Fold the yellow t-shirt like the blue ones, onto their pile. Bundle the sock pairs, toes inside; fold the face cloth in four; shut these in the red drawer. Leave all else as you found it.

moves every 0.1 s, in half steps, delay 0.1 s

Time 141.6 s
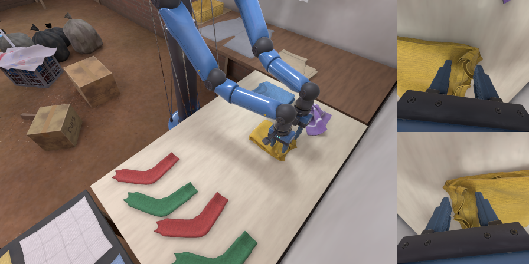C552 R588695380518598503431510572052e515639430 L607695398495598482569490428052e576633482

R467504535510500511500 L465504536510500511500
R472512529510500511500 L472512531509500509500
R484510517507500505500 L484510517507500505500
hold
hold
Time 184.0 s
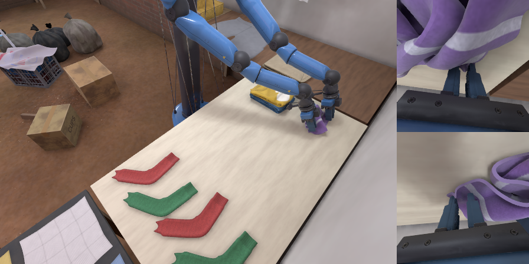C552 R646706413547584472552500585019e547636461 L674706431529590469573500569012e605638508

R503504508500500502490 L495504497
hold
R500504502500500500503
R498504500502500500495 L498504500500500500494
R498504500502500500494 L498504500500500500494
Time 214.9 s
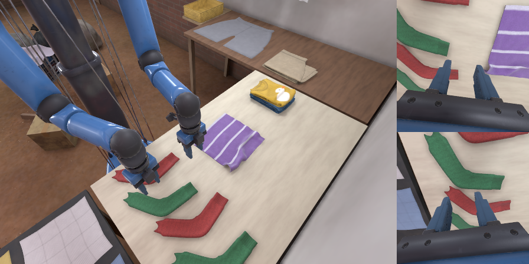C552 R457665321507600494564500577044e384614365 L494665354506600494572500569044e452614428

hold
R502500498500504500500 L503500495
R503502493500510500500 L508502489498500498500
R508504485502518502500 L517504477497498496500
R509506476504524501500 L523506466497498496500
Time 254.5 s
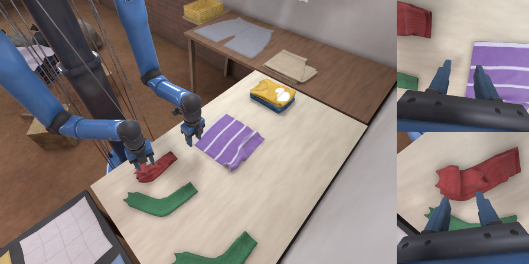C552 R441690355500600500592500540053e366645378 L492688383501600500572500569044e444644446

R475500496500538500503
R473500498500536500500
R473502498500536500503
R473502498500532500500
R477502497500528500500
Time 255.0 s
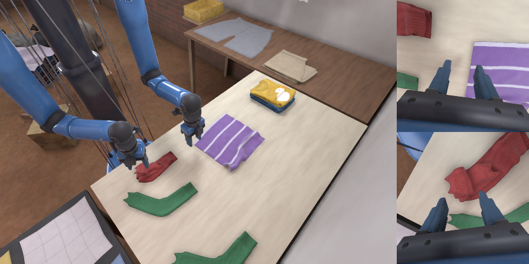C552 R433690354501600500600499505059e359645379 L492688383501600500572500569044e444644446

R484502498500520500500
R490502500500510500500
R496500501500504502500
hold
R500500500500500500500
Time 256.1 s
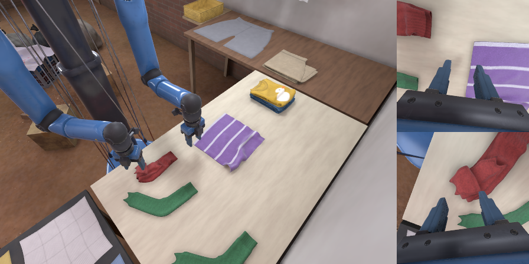C552 R430692354502600500600498494059e355645381 L492688383501600500572500569044e444644446

R495528509500486486500
R497534507500486486500
R499536504501492492500
R500534502
R500534500
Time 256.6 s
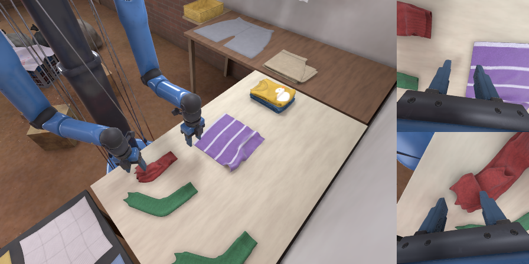C552 R429701356512599501599488504062e348644384 L492687383501600500572500569044e444644446

R500530500
R500520500
R500510500498498502500
R500504500
R500502500500500500500
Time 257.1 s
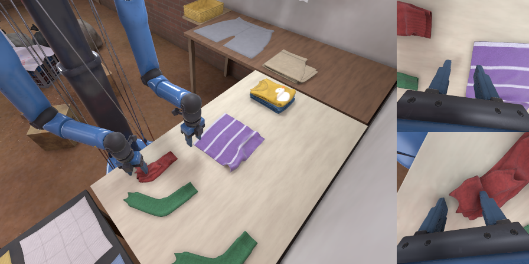C552 R429707356511599500599489505062e348644384 L492688383501600500572500569044e444644446

hold
hold
R502502502500500500493
R506502501500500498486
R508500501501500496500
R508500501501500496480
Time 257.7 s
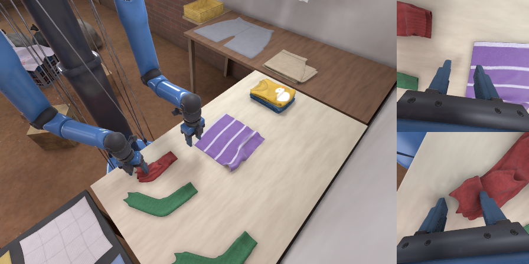C552 R430707356512599500599488504061e348644384 L492688383501600500572500569044e444644446

R506502499499500496500
R506502501499500496490
R508502501501500496490
R508502501501500496495
R508502501501500492500
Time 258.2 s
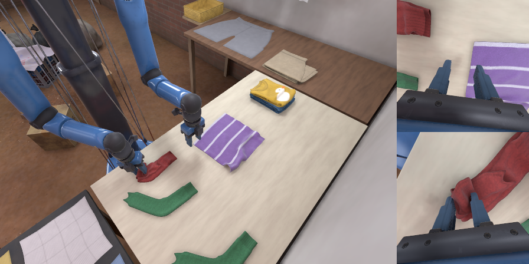C552 R432707356517599501598483504031e348644384 L492688383501600500572500569044e444644446

R506502501500500490492
R508502501500500490500
R506502501500500490500
R504502499
R502502500500500498500
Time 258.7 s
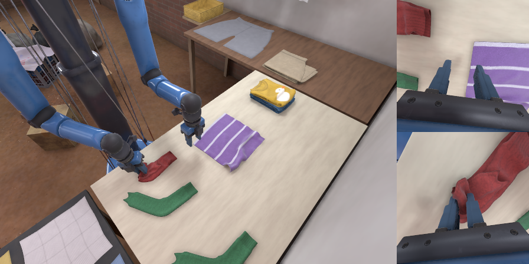C552 R434707356526597501596474504018e345643385 L492688383501600500572500569044e444644446

hold
R502502500500500500491
R502502500500500500491
R500502500500500500491
R498502500500500500495
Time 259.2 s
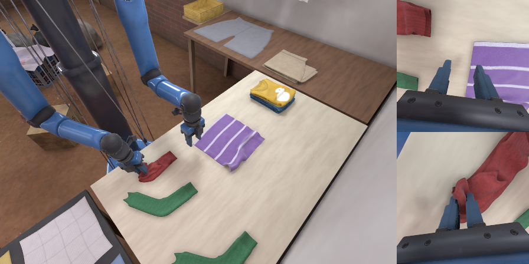C552 R435707356527596501596473504011e345643385 L492688383501600500572500569044e444644446

R498502500500500500495
R498502500500500500495
hold
hold
hold
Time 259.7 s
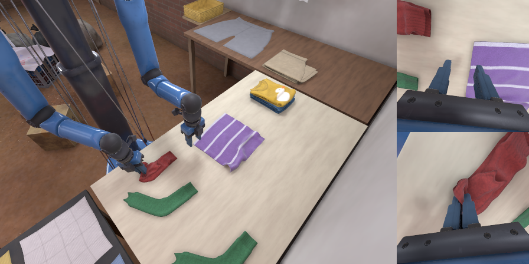C552 R435707356528596501596472504008e345643385 L492688383501600500572500569044e444644446

hold
R498502500499498504500 L504500501
R498500500499496508500 L509500505
R500494500496494513500 L518498509
R502490502493490519500 L526498514
R506486501491488524500 L531498519
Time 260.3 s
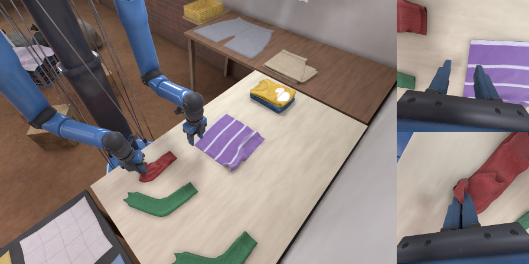C552 R435706356520598499598480508008e347644384 L495687385500600500572500569044e445644446

R509482503492486526500 L536496523
R511482504492484526500 L538496522
R513482506490484526500 L536498523
R515484508490486526500 L534498523
R517484507490486526500 L534498525
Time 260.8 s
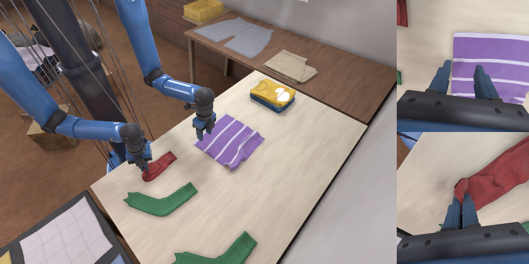C552 R438701358495599491597507524008e363645379 L506687392500600500572500569044e448644445

R517486507490486526500 L534498525
R520488509490486528500 L534498525
R520492509492486528500 L534498525
R518494509492484526500 L533498527
R517496507490484526500 L531498528
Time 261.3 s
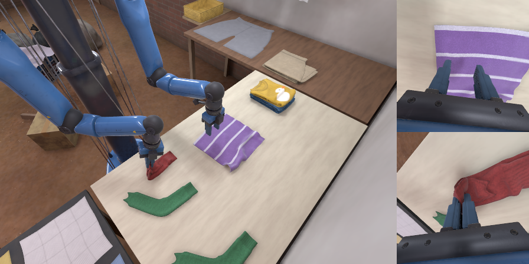C552 R443698360474595481589532534008e377643378 L515686398500600500572500569044e451643444

R517498507490486526500 L531498528
R515502508492486526500 L531500530
R513506506492484526500 L531500530
R511508504490486526500 L529500530
R509508505490486524500 L529500530
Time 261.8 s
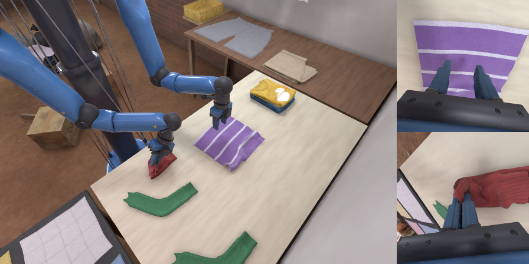C552 R447699362453581466570558542008e396637380 L524686407500600500572500569044e455643445

R507508503491486522500 L528498526
R502508502493488519500 L524498523
R500508502496492513500 L515500516
R500506502497496509500 L507500509
R500502500 L505498503
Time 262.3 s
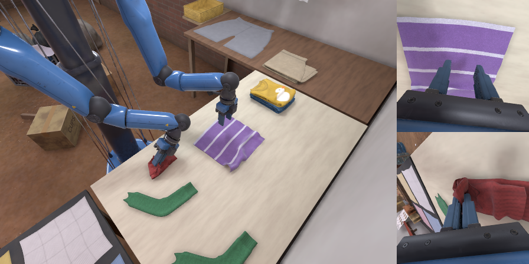C552 R448701362445572457557570544008e405633382 L530686412500600500572500569044e458642445

hold
hold
L498500500
hold
hold
R502500502500496500500
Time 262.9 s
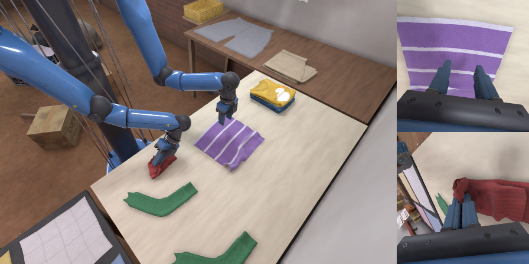C552 R448702362445571456556571544008e406632382 L530686413501600500572500569044e458642445

R505500503500492500514
R503498504502494500500
R500494502504498497500
R498494498503500495500
R495494497505500493500
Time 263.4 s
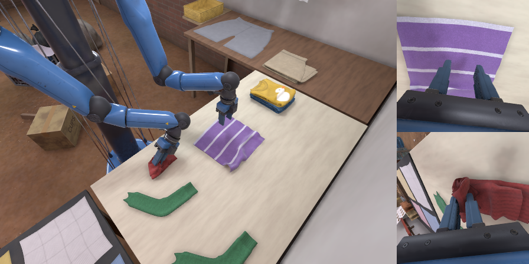C552 R449701363448573456555569547021e404633383 L530686413500600500572500569044e458642445

R497494496505500493500
R500496500505500493500
R507496507509500491500
R512496514510500488500
R517496518512500486500
